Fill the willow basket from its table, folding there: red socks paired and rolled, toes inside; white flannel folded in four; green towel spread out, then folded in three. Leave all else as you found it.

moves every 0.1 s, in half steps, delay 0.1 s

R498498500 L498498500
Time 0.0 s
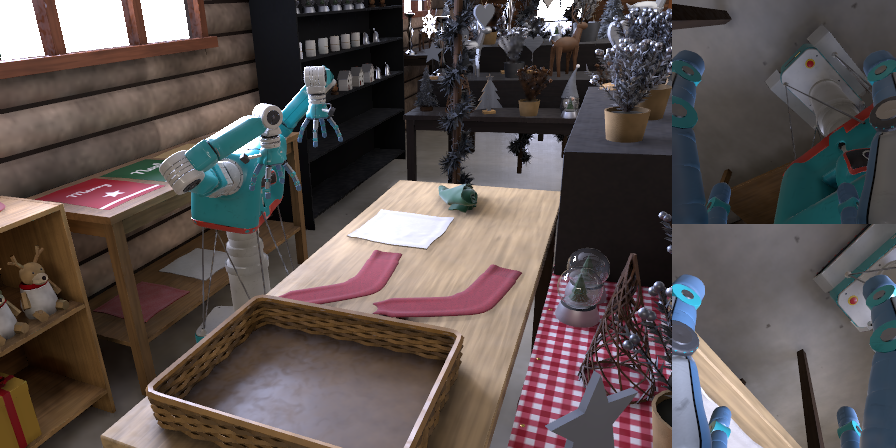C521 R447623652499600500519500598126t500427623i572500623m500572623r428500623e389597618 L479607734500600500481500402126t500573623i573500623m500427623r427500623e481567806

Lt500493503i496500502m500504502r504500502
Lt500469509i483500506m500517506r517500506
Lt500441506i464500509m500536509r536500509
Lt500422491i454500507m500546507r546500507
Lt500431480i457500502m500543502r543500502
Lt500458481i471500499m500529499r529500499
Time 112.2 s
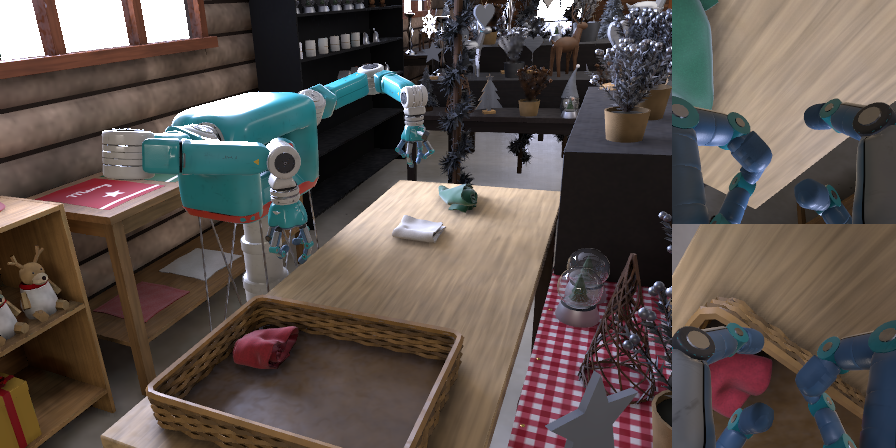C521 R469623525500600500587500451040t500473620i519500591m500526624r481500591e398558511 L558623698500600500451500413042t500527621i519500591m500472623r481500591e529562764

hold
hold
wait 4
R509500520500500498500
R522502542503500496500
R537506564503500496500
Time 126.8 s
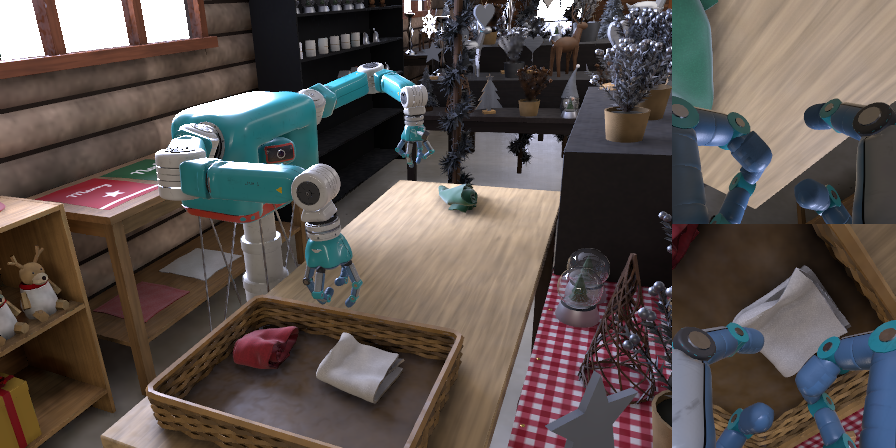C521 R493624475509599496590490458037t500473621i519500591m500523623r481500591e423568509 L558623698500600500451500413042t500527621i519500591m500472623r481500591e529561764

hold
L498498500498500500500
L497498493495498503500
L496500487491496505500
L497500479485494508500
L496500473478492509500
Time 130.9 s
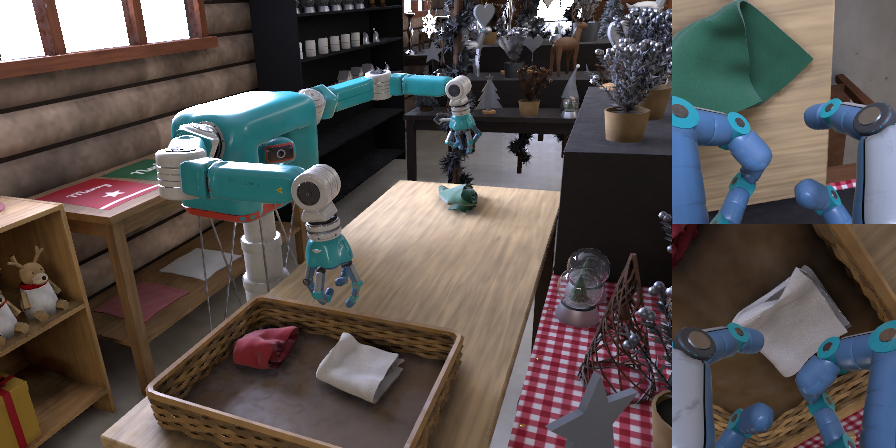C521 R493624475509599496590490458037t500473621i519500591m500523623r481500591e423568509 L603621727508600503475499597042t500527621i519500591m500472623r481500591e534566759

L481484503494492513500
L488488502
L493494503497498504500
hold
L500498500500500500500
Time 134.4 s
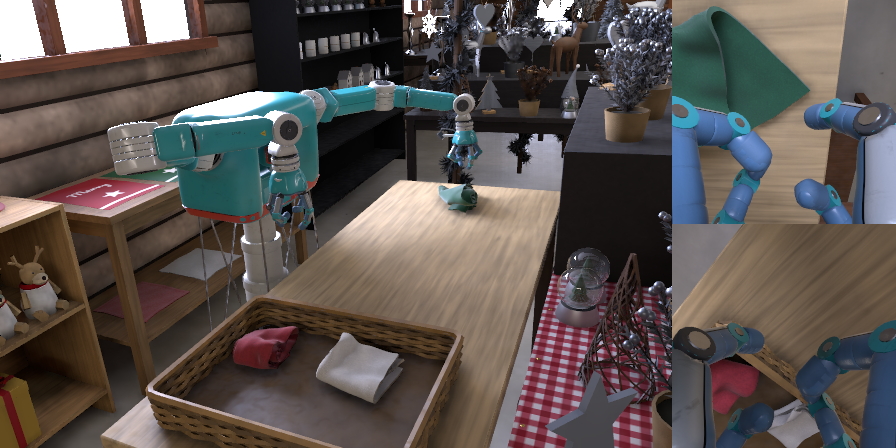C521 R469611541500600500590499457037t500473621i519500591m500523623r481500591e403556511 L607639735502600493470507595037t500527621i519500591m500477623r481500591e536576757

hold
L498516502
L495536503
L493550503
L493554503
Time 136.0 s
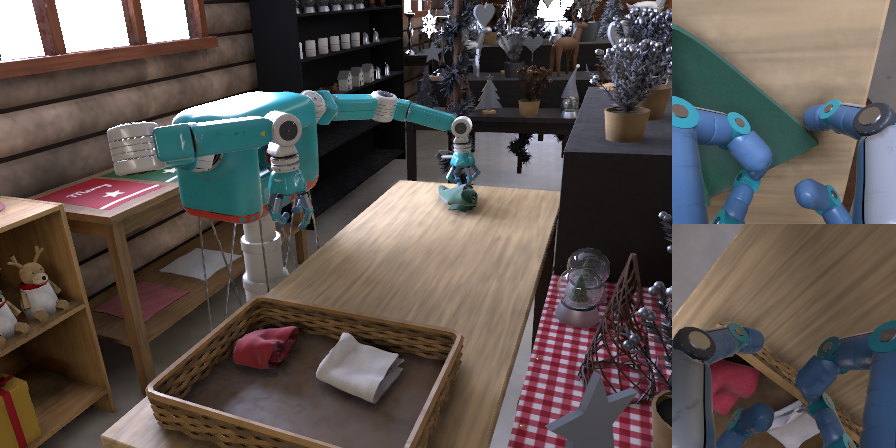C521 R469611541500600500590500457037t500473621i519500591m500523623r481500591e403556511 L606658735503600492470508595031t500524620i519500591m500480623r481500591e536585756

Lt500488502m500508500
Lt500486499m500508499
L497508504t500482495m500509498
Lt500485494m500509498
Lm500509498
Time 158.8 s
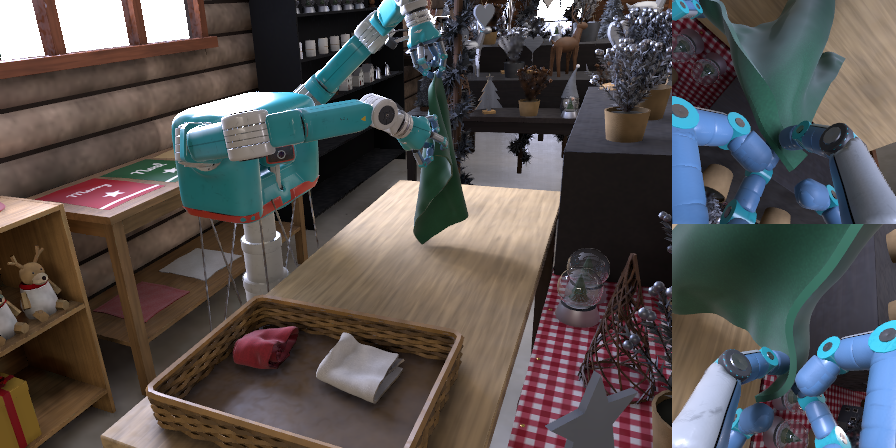C521 R558581578569557545566477428001t500497620i519500591m500511621r481500591e455553526 L563544614530594484416534543002t500505620i519500591m500490624r481500591e529520689

R529458454464504511500 L559504484480502483500
R531456454464502509500 L559506484478502483500
R531454456463502507500 L559506482478502483500
R528454458461504504500 L559508480478502483500e516516514
R528454462462506499500 L556508478478502483500
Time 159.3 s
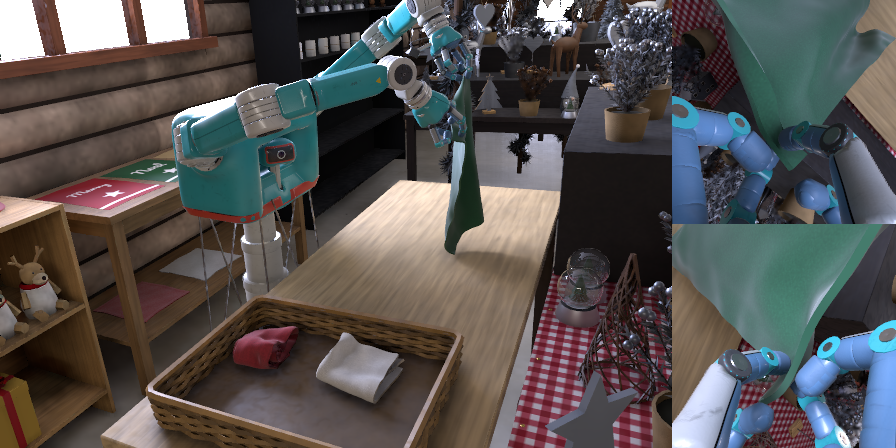C521 R566571564564574521567459438001t500497620i519500591m500511621r481500591e463543537 L580546609543584467424554536002t500504619i519500591m500489624r481500591e534524692

R527458466463506491500 L551508479480502483500
R527462469464506485500 L548508479482500481500
R524464473466506483500 L544508478482500481500
R522464475468506481500e499476518 L540508477484500484500
R521464479469506479500 L539508479486500484500
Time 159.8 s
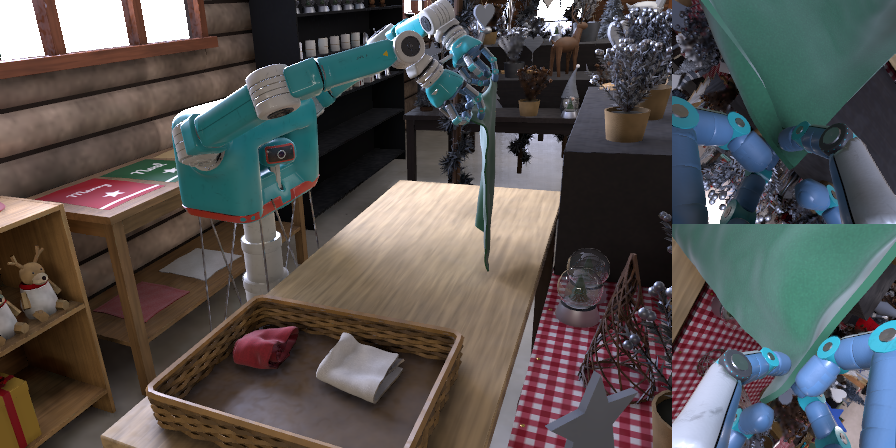C521 R574561554572569493558434452001t500497620i519500591m500511621r481500591e466536545 L594549602555569453434570526001t500504619i519500591m500489624r481500591e538530692

R521466479469506479500 L537508479486500482500
R521468479470506482500 L537508479486500484500
R517472482476504484500 L531506482488500486500
R512480488483504490500 L520502489491500491500
R503488492491502495500 L509498495495500495500
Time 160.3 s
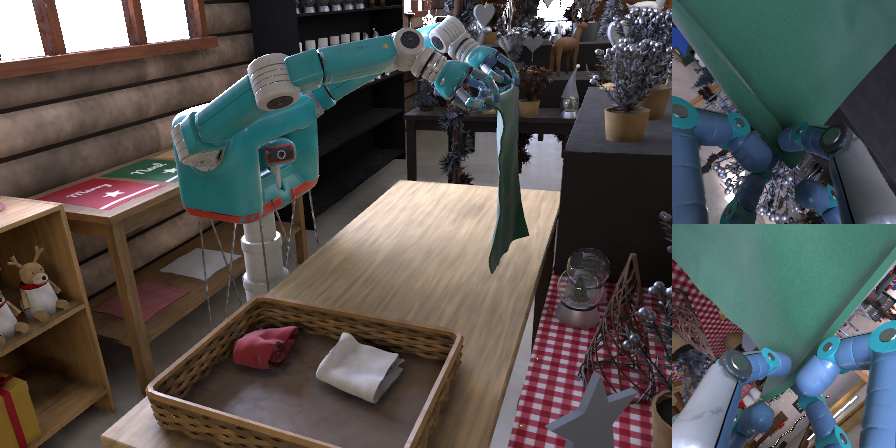C521 R581552548581551472544415471001t500498620i519500591m500512621r481500591e467533548 L605552596564554445445582516001t500504619i519500591m500489624r481500591e540535690

hold
hold
R498496502
hold
hold
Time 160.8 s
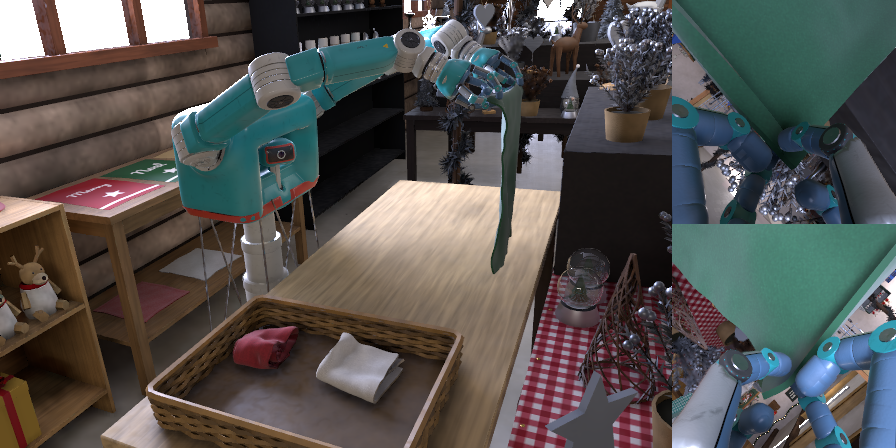C521 R581552547581550471543414472001t500498620i519500591m500512621r481500591e467533548 L605552595564553444445582515001t500504619i519500591m500489624r481500591e540535690

hold
R496496501
L497496504
hold
L498496502
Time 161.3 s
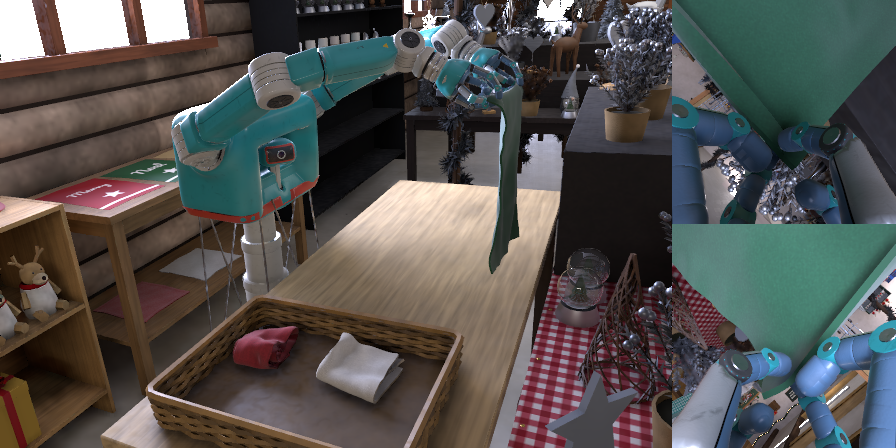C521 R581552548581550471543414472001t500498620i519500591m500512621r481500591e466533548 L605552596564553444445582515001t500504619i519500591m500489624r481500591e540535691

hold
hold
R491504505501500504500 L491504505506498503500
R482512510503500510500 L482512510513496508500e493488493
R474520512506502517500 L474520512519496511500
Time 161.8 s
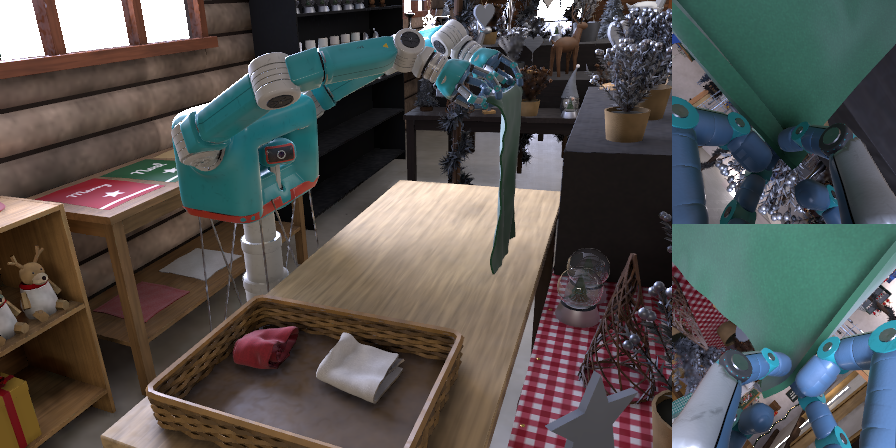C521 R580553548580553472545416471001t500498620i519500591m500512621r481500591e466533548 L604553596564556447444581517001t500504619i519500591m500489624r481500591e540534690

R470524514505502521500 L468524514522496513500
R467530518505500523500 L465530515526496516500
R463534519507500523500 L463536517526496516500
R454546522506502525500 L455548520522496517500
R448558525506502525500e490498488 L448556525518496517500
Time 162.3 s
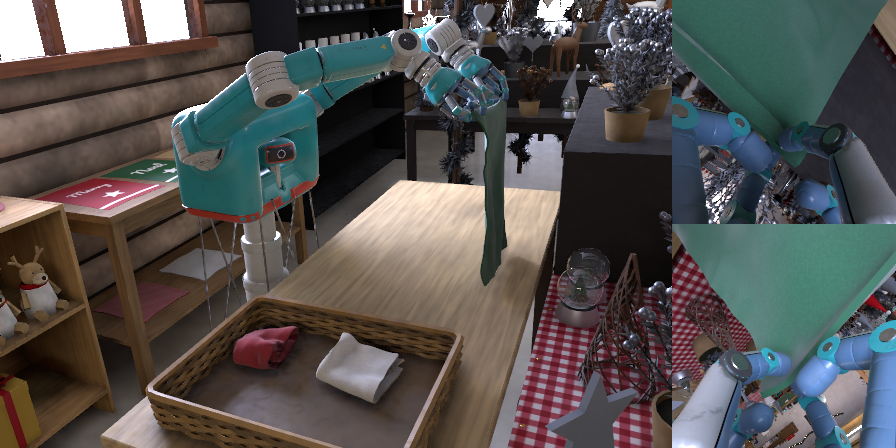C521 R571562552568569474561428466001t500497620i519500591m500512621r481500591e465533546 L595563601557574463433567531001t500504619i519500591m500489624r481500591e538533688

R445564529507500523500e486498484 L445564529516498514500
R443566528507500519500 L441568528512498514500
R441568528505502519500 L441568528510498516500e506502525
R443568528505502521500 L443566528510500516500e505502521
R443566530505500521500 L443564528510500514500
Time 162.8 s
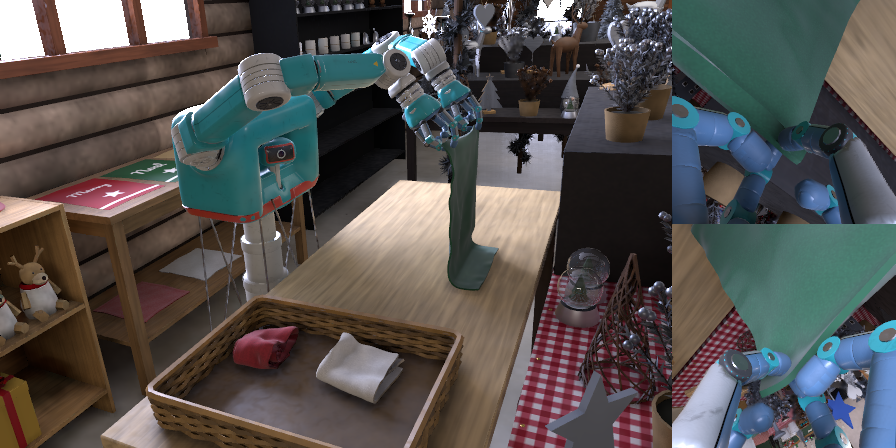C521 R555581560552583478573444462001t500497620i519500591m500511621r481500591e462533541 L580582608546585474424553538002t500504619i519500591m500489624r481500591e540534694

R443566528505500519500 L441568528510500514500
R443566528505500519500 L441566528508500513500
R443566528506500517500e497508492 L441564528508500511500
R441564530504500513500 L439562530507500509500
R437560531505500511500 L437562531505500509500
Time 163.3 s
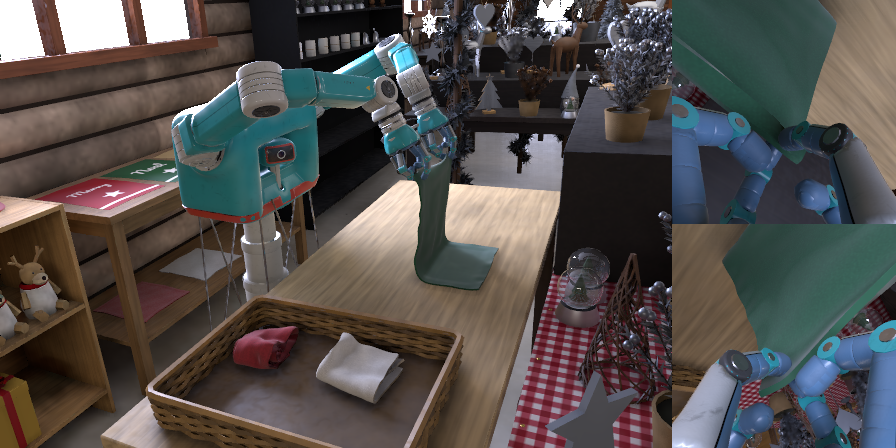C521 R540601568537591482581459459000t500498620i519500591m500511621r481500591e460536538 L564601616536591482419540542002t500504619i519500591m500489624r481500591e543537698

R437560531503500508500 L437560531505498509500e505508507
R437560531503500507500 L437560531503500507500e504506503
R435560531503500507500 L435558531503500505500
R435558531503500507500 L435560533503500505500
R437558533503500507500 L435560531503500507500
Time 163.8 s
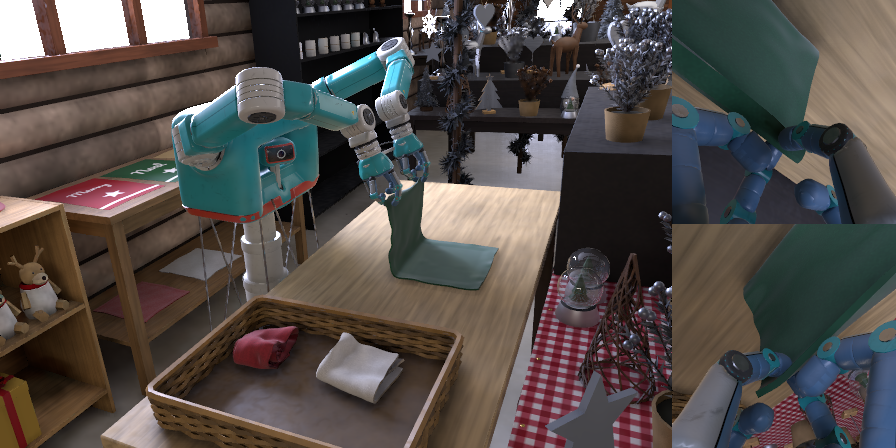C521 R522618577531594485584466458000t500498619i519500591m500511621r481500591e460540536 L547618625531594485416534542002t500504619i519500591m500489624r481500591e544540699

R437558531503500505500 L437558531503500507500
R439554530503500505500e514520504 L439554530503500505500
R441552530503500505500e515520506 L441550528503500505500
R446546527501500504500 L445546529503500507500
R448542525501500504500 L450542525e505522482
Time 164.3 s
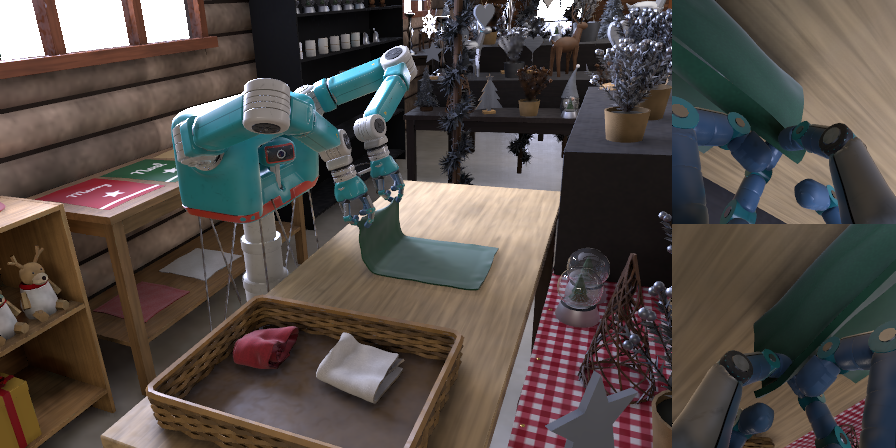C521 R504635586526596487586471457000t500499619i519500591m500511621r481500591e464546536 L529635634525596488414528543002t500505619i519500591m500489624r481500591e547547695

R452540523503500505500 L450540523501500504500e503522478
R452538521503500505500 L452538523503500505500
R454538524503500505500 L454536524503500505500
R454538524503500505500 L454536524
R454536522501500504500m500486492 L454538522501500504500
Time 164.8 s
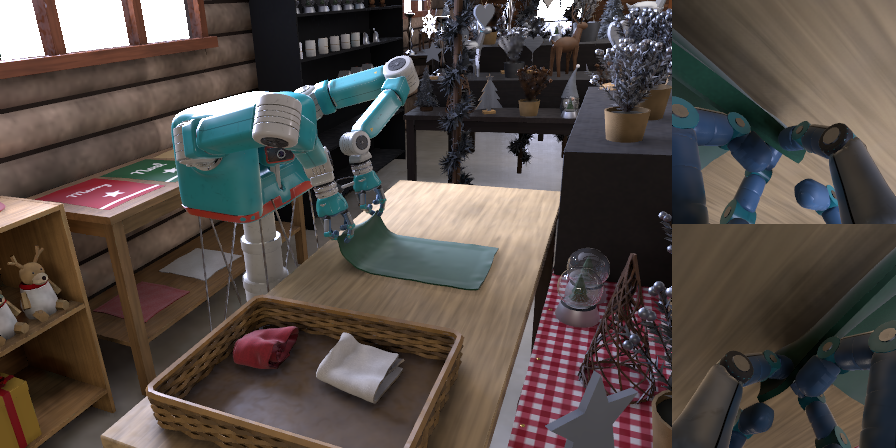C521 R493645592522597490587475456000t500500618i519500591m500512621r481500591e469555537 L517645640522597490413524544002t500504619i519500591m500489624r481500591e547555690

R454536522501500504500 L454536522503500505500
R459532520503500505500 L461532521
R467526516e513526510 L467526518502500502500e497526479
R480514509 L480512509
hold
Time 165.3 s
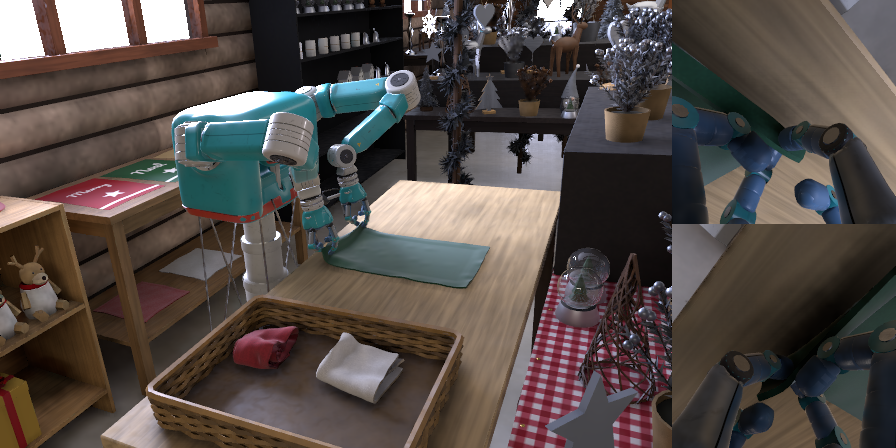C521 R482654597519598492587479456000t500500618i519500591m500512621r481500591e472563540 L507654645519598492413521544002t500505620i519500591m500489624r481500591e547563684

L498498502
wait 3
L498498500
R500498500
L500498500
R498498500 L500498500
R498498500
hold
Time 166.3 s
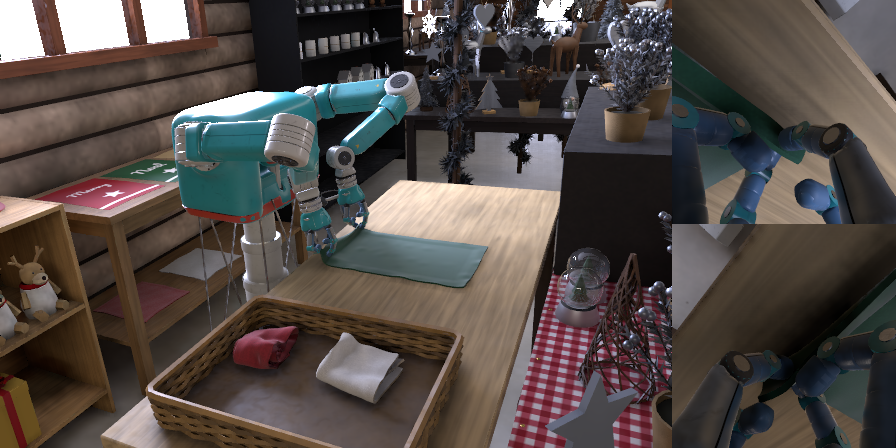C521 R482655597519598492587479456000t500500618i519500591m500512621r481500591e472563540 L507655645519598492413521544002t500505620i519500591m500489624r481500591e547563684

Lt500503499m500493500
Lt500512502
Lt500512501
Lt500512501m500493499
Lt500512500m500493500
Lt500511500
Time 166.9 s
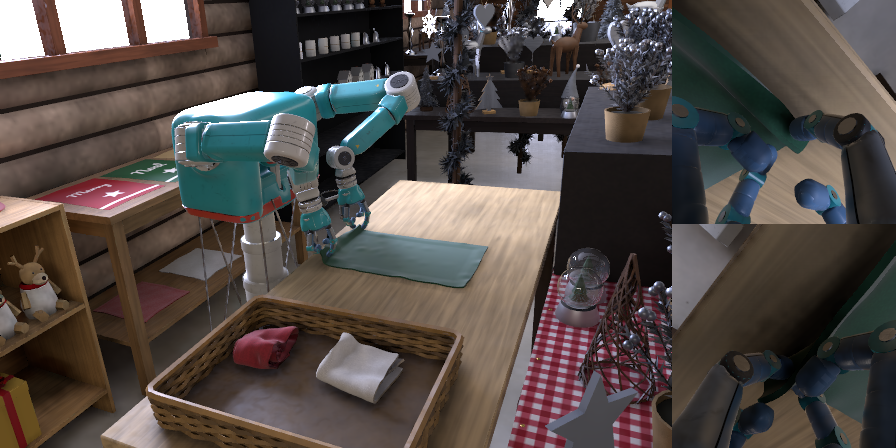C521 R482655597519598492587479456000t500500618i519500591m500512622r481500591e472563540 L507655645519598492413521544022t500517620i519500591m500482623r481500591e547563684

hold
Lm500498500
hold
hold
Rt500493503m500507501
Rt500488502m500509501
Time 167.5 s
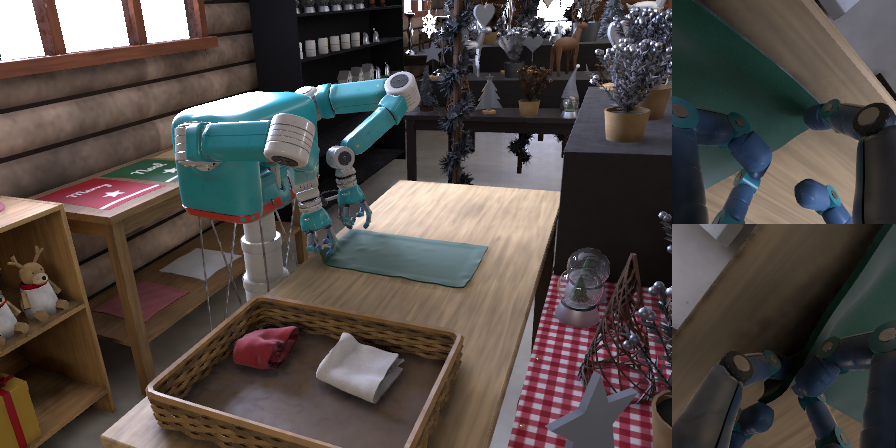C521 R482655597519598492587479456000t500499618i519500591m500513622r481500591e472563540 L507655645519598492413521544036t500527620i519500591m500477623r481500591e547563684

Rt500488502m500509501
Rt500488501m500508501
Rt500488501
Rt500488500
Rt500489500
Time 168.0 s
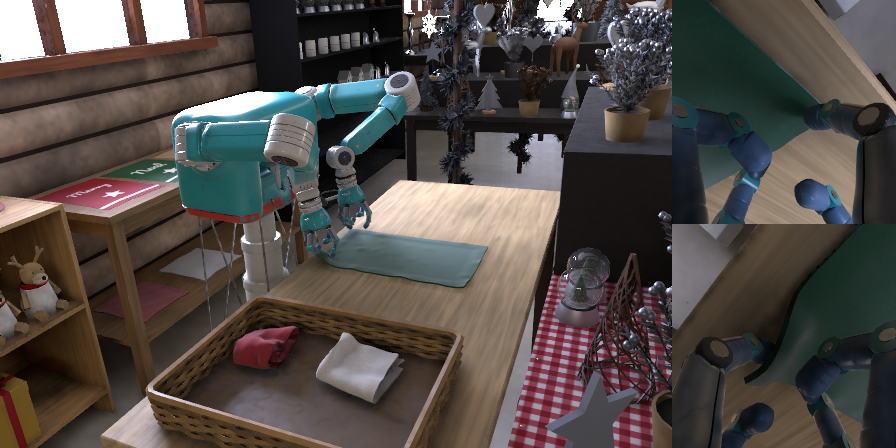C521 R482655597519598492587479456029t500480621i519500591m500523623r481500591e472563540 L507655645519598492413521544036t500527620i519500591m500477623r481500591e547563684

hold
hold
R491496505501500504500t500498500 L492498503506500503500
R485496508505500511500 L485496508509500505500
R483496508506500513500 L481494507511500506500
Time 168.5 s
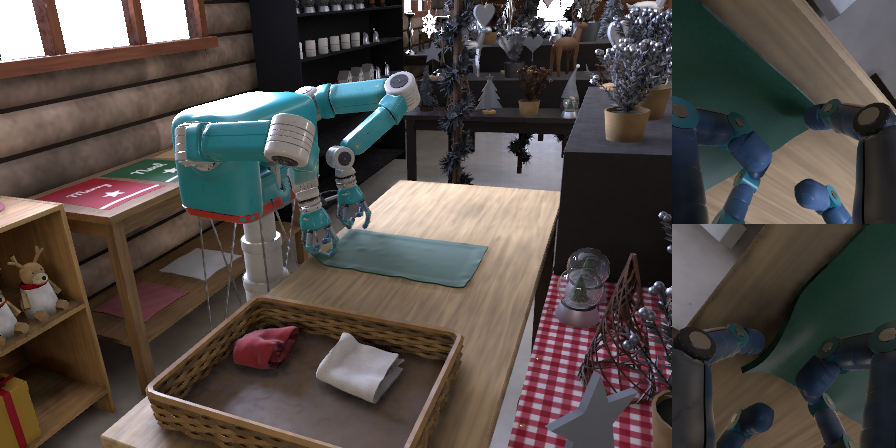C521 R481654598516599493588483456037t500473620i519500591m500523623r481500591e472563540 L505655646517598496412517545036t500527620i519500591m500477623r481500591e547563683

R480496509506500513500 L478496509511498506500
R478496509506500513500 L480496509511498506500
R478494509506500515500 L480494509513498508500
R480488511508500515500 L478488509513500508500
R480476511508500515500 L476478511513500508500
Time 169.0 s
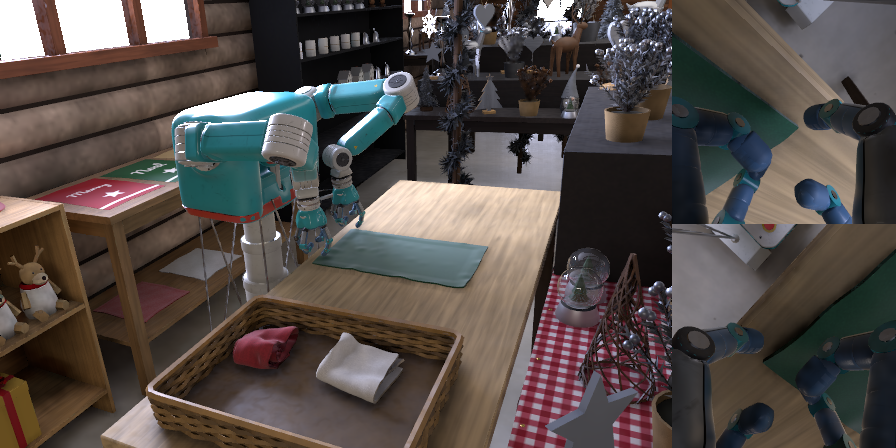C521 R475653600502600500589498455037t500473620i519500591m500523623r481500591e471562538 L500653648511599507411506545036t500527620i519500591m500477623r481500591e545562680

R476454511509500520500 L476454511513498508500
R476434511509500522500 L476434511511498510500
R480438509507500519500 L480438509509500507500
R487454508506500515500 L485454508507500505500
R493476503 L493474503
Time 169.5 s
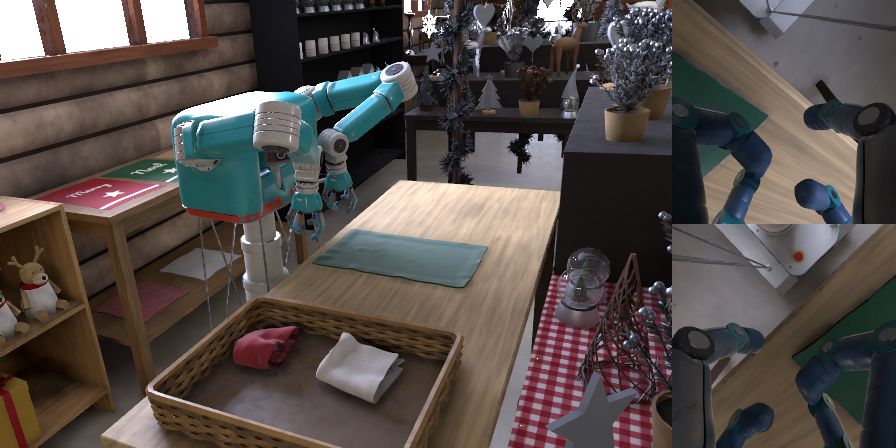C521 R470640603486599507588516456037t500473620i519500591m500523623r481500591e466554535 L494640651504599517411496545036t500527620i519500591m500477623r481500591e544554681

R498492502e500492502
hold
hold
R508498497497500493500 L507498495494500499500
R517498492494500487500 L520498491486502498500
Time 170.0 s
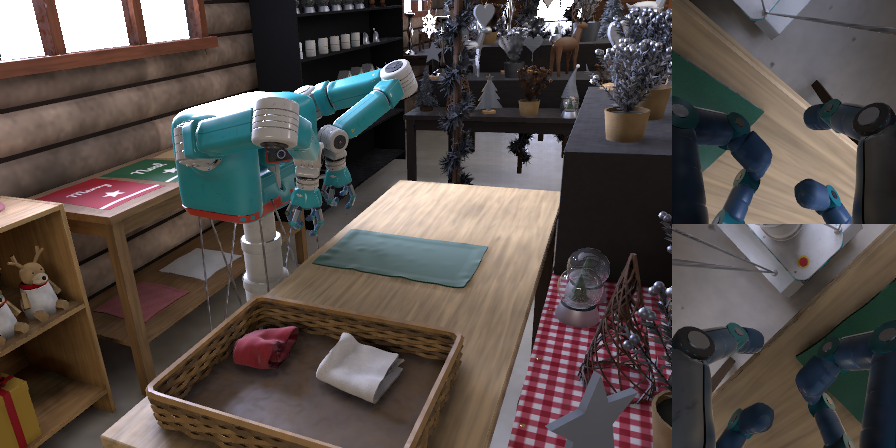C521 R471639603487599507588515455037t500473620i519500591m500523623r481500591e466552536 L495639651504599516411496545036t500527620i519500591m500477623r481500591e544553682

R528498490489500478500 L532498490480502497500
R534500489488502474500 L536498487478502497500e512492544
R530500488489502478500 L532498488480502497500
R520498491492502485500 L523496491484502496500
R511498495495500491500 L513496496
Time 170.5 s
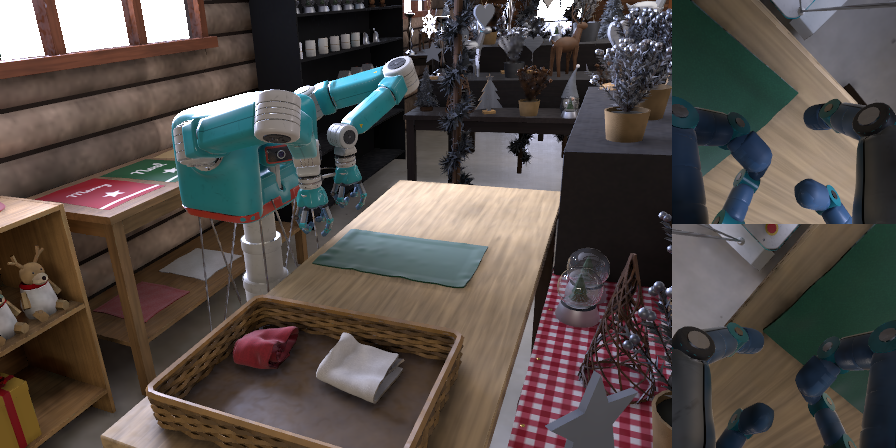C521 R479640599505600497589494454037t500473620i519500591m500523623r481500591e468550539 L503639647506600498412507546036t500527620i519500591m500477623r481500591e547552692

R502498500
hold
hold
R498514500 L496516499
R498532498 L496534497
R501544496 L496544497
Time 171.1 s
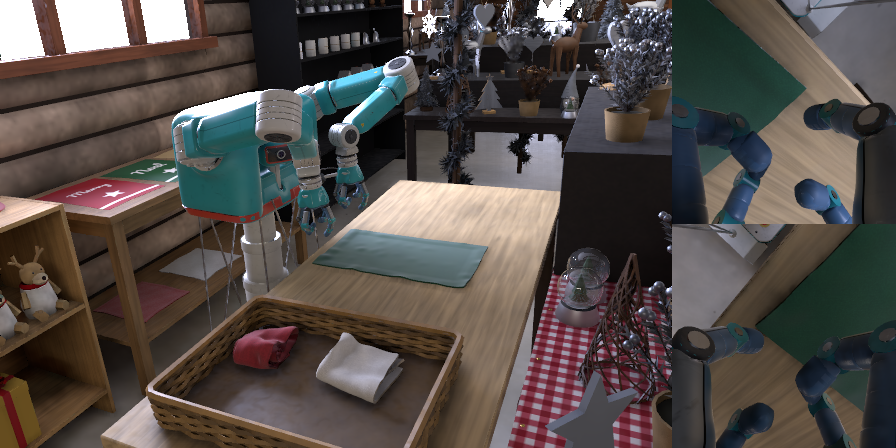C521 R479642599507600496589493454037t500473620i519500591m500523623r481500591e469553539 L504642647507600497412507546036t500527620i519500591m500477623r481500591e548555691

R501550496e514538504 L496550497
R500552498e514540504 L496552497
R500552498e512544504 L494552497
R500544498e509540505 L494544497
R498534498 L496534499
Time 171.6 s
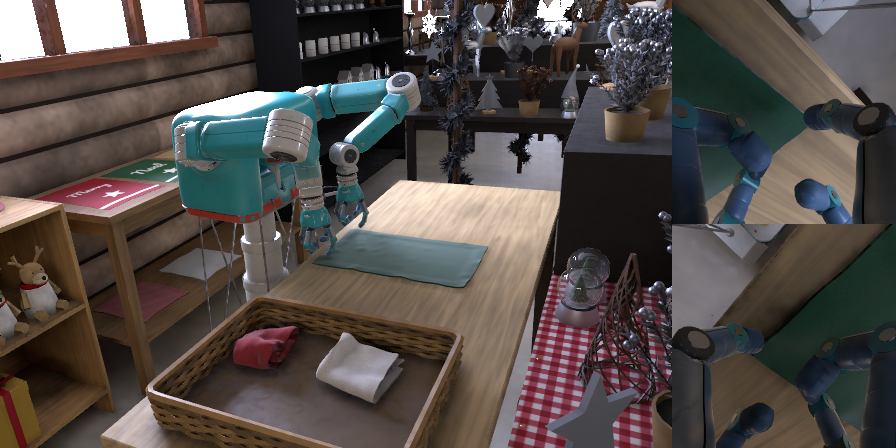C521 R479656598506600496589493454037t500473620i519500591m500523623r481500591e472564540 L503656646507600497412507546036t500527620i519500591m500477623r481500591e548567687

R498518500 L498518500
Rt500501500
R498508500500500500500t500502498 L498508502500500502500t500499498
Rt500503496 Lt500498497
Lt500498497
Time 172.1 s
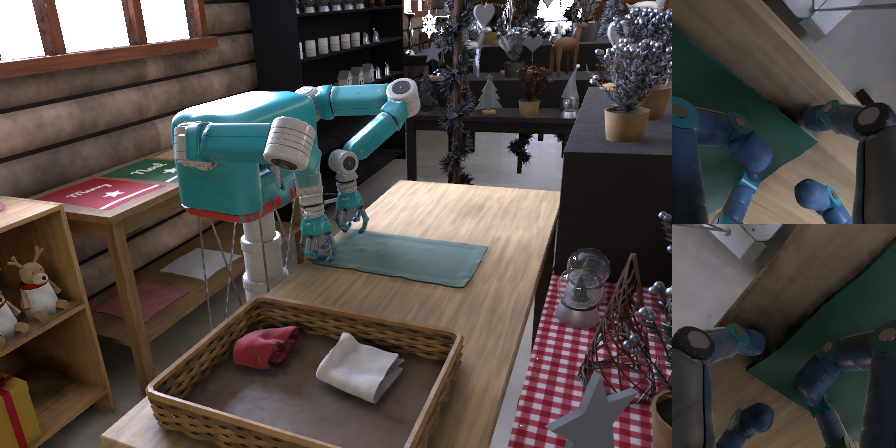C521 R480659598508600496588491454035t500475619i519500591m500523622r481500591e472565540 L503658645508600496412509546035t500526619i519500591m500477622r481500591e548568686

R496506499t500501499 Lt500500499
Rt500498503 Lt500489503m500507501
Rt500496504 Lt500494506
Rt500496504 Lt500490503
Lt500482495m500507501
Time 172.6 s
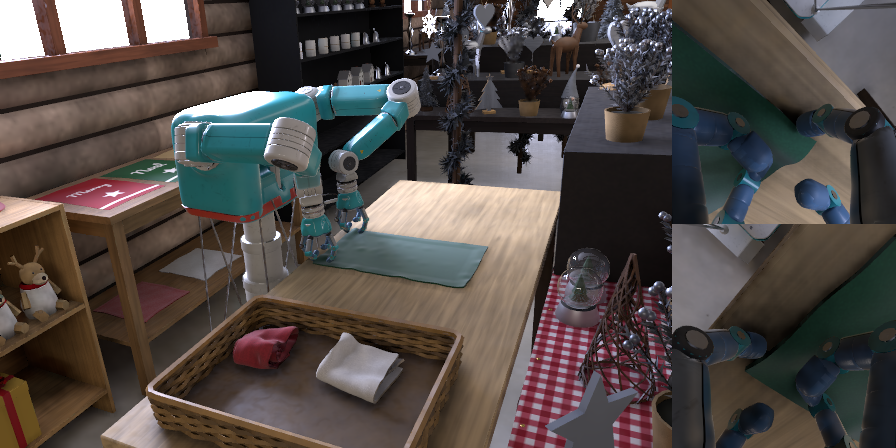C521 R480659598508600496588491454034t500475619i519500591m500522621r481500591e472565540 L503658645508600496412509546023t500517621i519500591m500481622r481500591e548568686

Rt500497502 Lt500481491m500507501
Rt500497500 Lm500507500
Rt500498499 Lt500492495m500507500
Rt500498497 Lm500507500
hold
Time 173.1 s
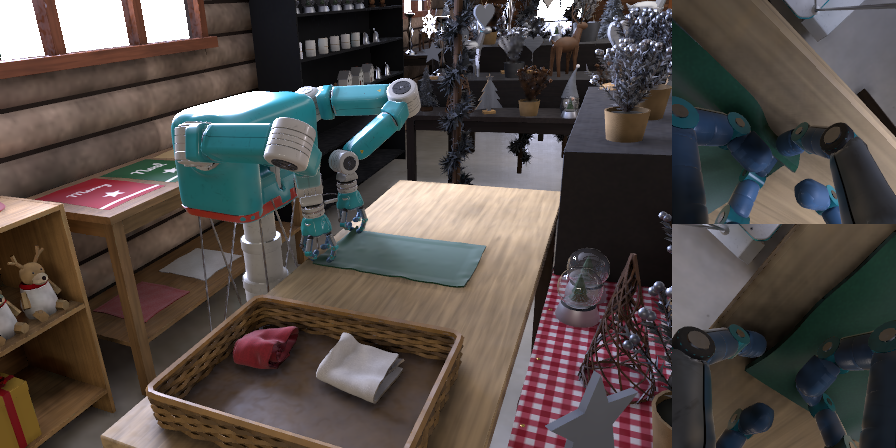C521 R480659598508600496588491454035t500474618i519500591m500522621r481500591e472565540 L503658645508600496412509546004t500502616i519500591m500485621r481500591e548568686

Rt500500501
Rt500500503 Lm500508500
Rt500499504
hold
Rt500497502m500493501 Lm500509499
Rt500511501m500493501
Rt500508505
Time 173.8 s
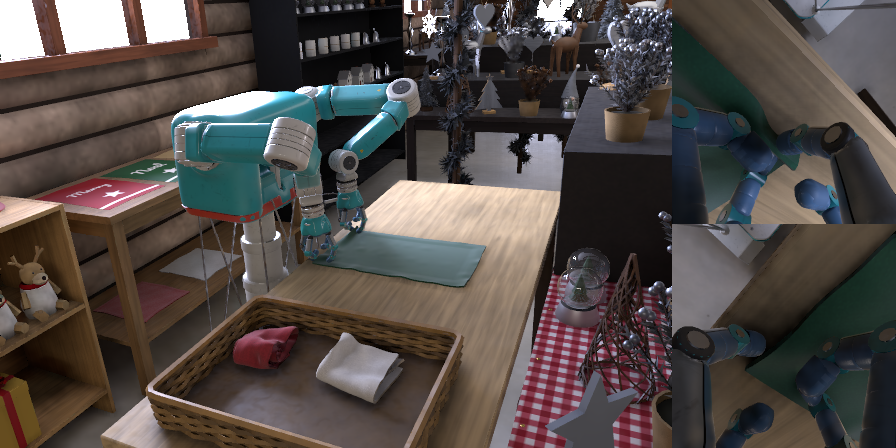C521 R480659598508600496589491454035t500474619i519500591m500522622r481500591e472565540 L503658645508600496412509546004t500503617i519500591m500486622r481500591e548568686

Rm500493501 Lm500509498
Rm500493501
Rm500492500
Rm500491499
Rm500490498
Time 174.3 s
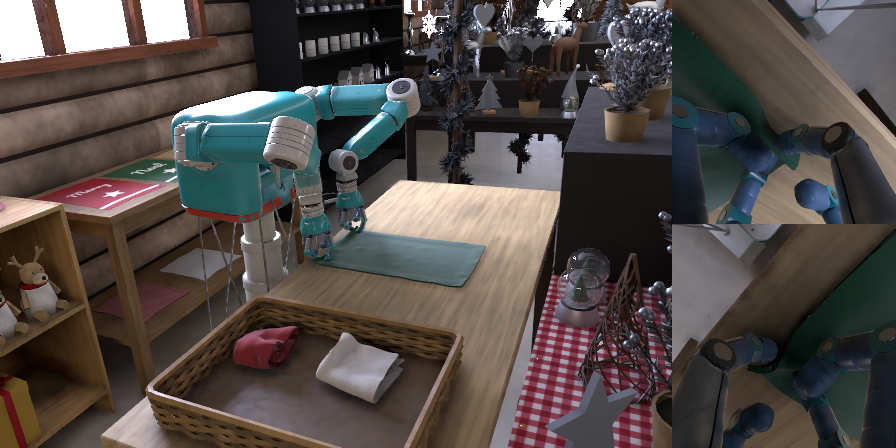C521 R479658598508600496589492454017t500484622i519500591m500515623r481500591e472565540 L503658645508600496412509546003t500503617i519500591m500486622r481500591e548568686

Rm500490497 Lm500509498
Rm500490496
Rm500492497
hold
hold
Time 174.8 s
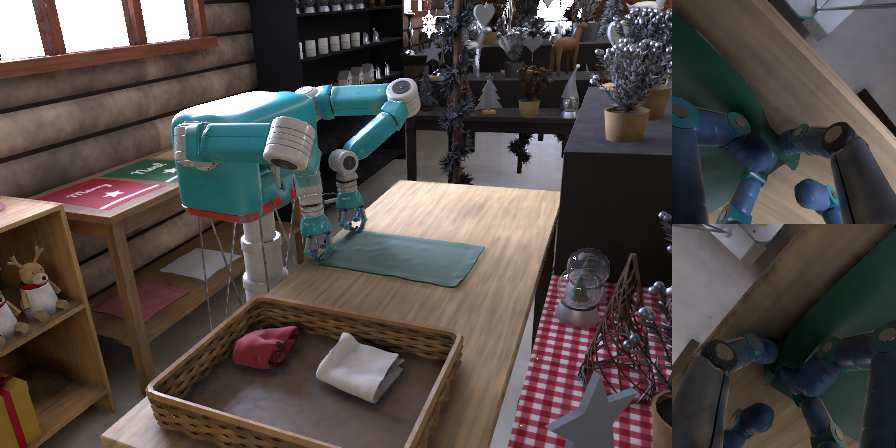C521 R479659598507600497589492454006t500485622i519500591m500505620r481500591e472565540 L503658645508600496412509546003t500503617i519500591m500486622r481500591e548568686

R490504503501500504500 L484504510507500507500
R478498509503500508500 L469498518510500512500
R465490517505500511500 L460492523512500514500m500509498
R459486520506500511500t500499502 L456488524512500516500m500510498
R458484522506500513500t500502501 L454486524514500516500m500510497e497496490
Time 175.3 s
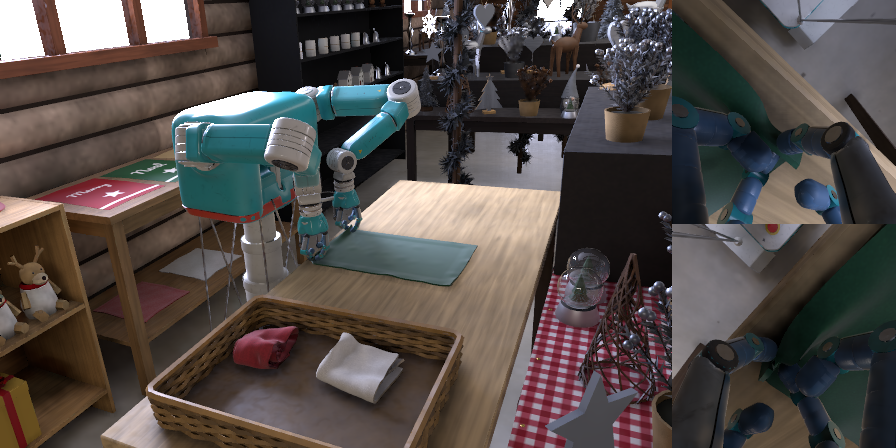C521 R474657601501600500589499454006t500483624i519500591m500502620r481500591e472565539 L497657649501600503411499546002t500503617i519500591m500488623r481500591e548569685

R461488521506500513500 L456488522514500516500m500511496
R463494521506500513500 L456492522512500516500m500511495
R463498521506500513500e507508509 L458498522512500514500
R467498518505500511500 L463500519510500512500
R474498512503500508500 L472500514509500509500
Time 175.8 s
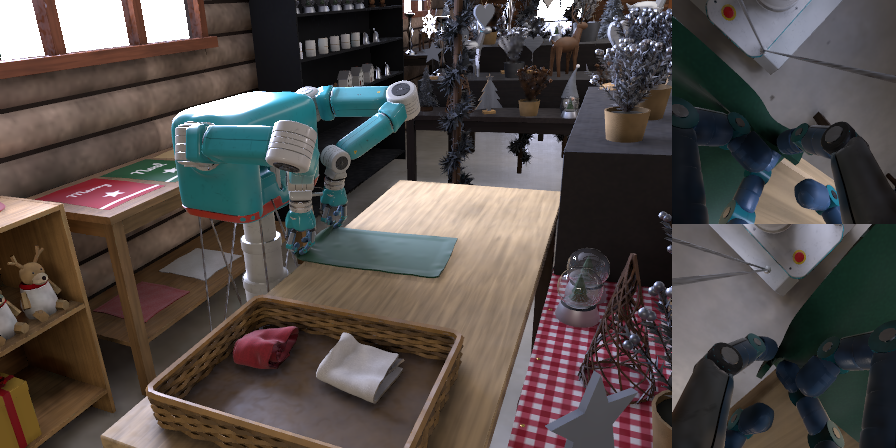C521 R464656607489599505588513455004t500484625i519500591m500502619r481500591e473567541 L485656655487598515413482545001t500503617i519500591m500489624r481500591e547571682

R485498508503500505500 L483498508505500507500
L493498503
hold
hold
R513486496 L513488496501500496500
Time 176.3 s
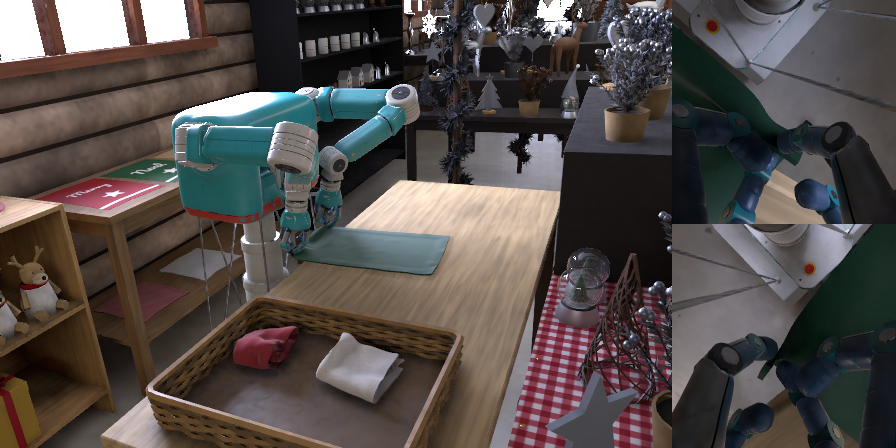C521 R461656608486599507588516455004t500484625i519500591m500502619r481500591e473567541 L482656656483597517414477545001t500503617i519500591m500489624r481500591e547572682

R530470488 L528474490499500492500
R545458482498500498500 L541462484495500493500
R556450478 L553454481495500495500
R562446475 L562450479492500497500
R568446473500500502500 L564450475490500503500
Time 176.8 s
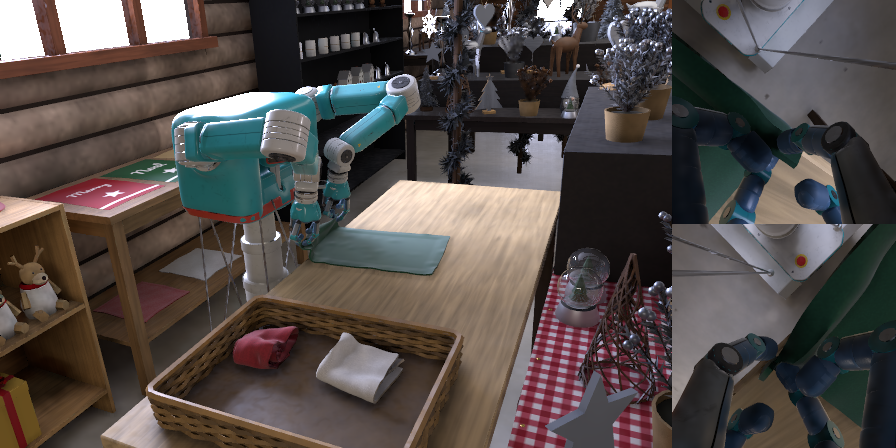C521 R472646603487599507588515454004t500484625i519500591m500502619r481500591e468556537 L493647652488598514412483545001t500503617i519500591m500489624r481500591e549561690

R573454470501500506500 L568460473493498507500
R577468469503500510500 L574472474496498514500e507492551
R578496467507500519500 L573496472501500520500e507514533
R577520469510500526500 L573518472506500525500
R573534472512500528500 L568532473510500528500
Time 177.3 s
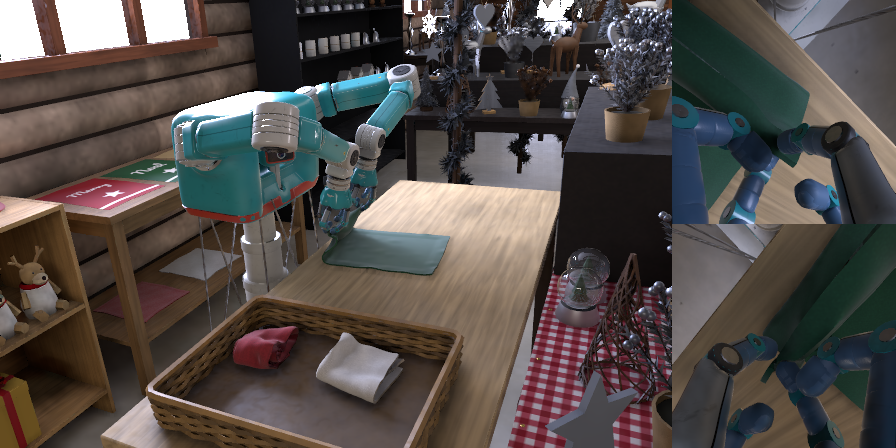C521 R493640595475596511585527455004t500484625i519500591m500502619r481500591e468560536 L512641645476596511415473545001t500503617i519500591m500489624r481500591e551562701

R566538473510500526500 L562536477510500528500
R558540476508500517500 L555538480507500519500
R554538477503500508500 L549536481503500508500
R545532482498500498500 L541528484500502498500
R532524486497500492500 L530520490497500492500
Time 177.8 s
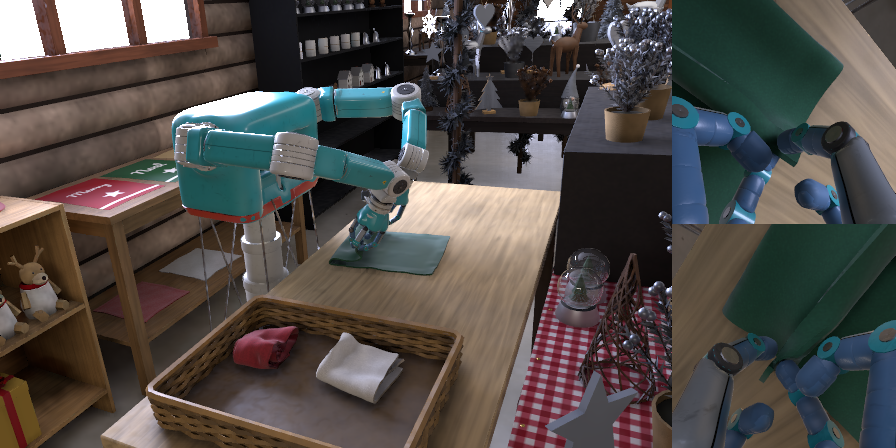C521 R510650588459590518579544458004t500484625i519500591m500502619r481500591e475574543 L528651638459589517421455542001t500503617i519500591m500489624r481500591e551575696

R515512492497500493500 L515508496
R504502499 L504500499499500496500
L500498500
hold
Lt500497498m500499499
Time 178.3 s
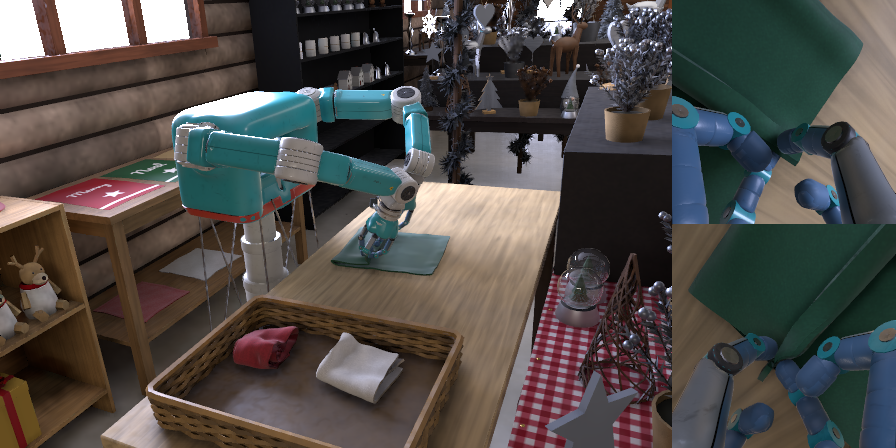C521 R513653587462591516581541457004t500484625i519500591m500502619r481500591e476575544 L531653637463591516419459543001t500503617i519500591m500489624r481500591e551575696

Lt500512502m500493500
hold
Lt500513502m500493499
Lt500514502m500492500
Lt500513502
